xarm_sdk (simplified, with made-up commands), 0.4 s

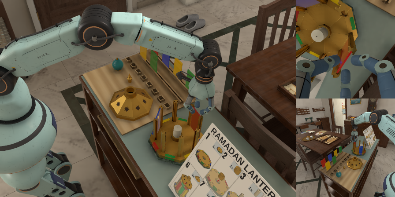R 560 -334 156, -4 0 -100, 100 -8 -4, 22, tips 0 -19 146, 16 10 146, -16 9 147. Base. Camera 29 -915 1052, 33 59 -74, 87 -50 -1
arm.set_servo_cartesian([560.3, -333.6, 156.0, -177.7, 0.4, 85.7])
arm.set_gripper_position(132)
arm.move_thumb(0.0, -19.4, 146.3)
arm.move_index(16.3, 9.7, 146.2)
arm.move_middle(-16.3, 9.5, 146.7)
base.move(0.0, 0.0, 0.0)

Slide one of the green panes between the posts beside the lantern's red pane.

arm.set_servo_cartesian([569.3, -260.0, 185.7, -177.8, 0.4, 86.4])
arm.set_gripper_position(179)
arm.move_thumb(0.0, -22.9, 146.3)
arm.move_index(19.6, 11.7, 146.3)
arm.move_middle(-20.4, 11.5, 146.7)
base.move(-0.1, -0.2, 0.0)
